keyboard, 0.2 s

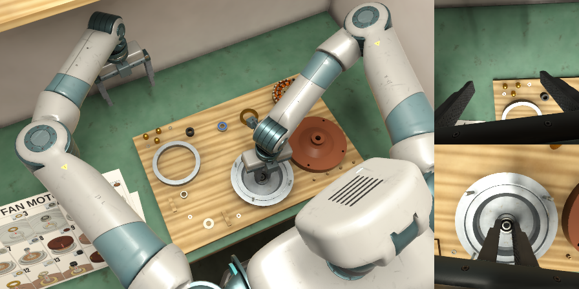R 108 1085 447, 0 100 0, 94 0 33, 21. L -283 950 667, 0 100 0, 87 0 50, 128. Base. Camera 1128, -2 89 45, 100 3 0

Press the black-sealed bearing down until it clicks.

R> f6
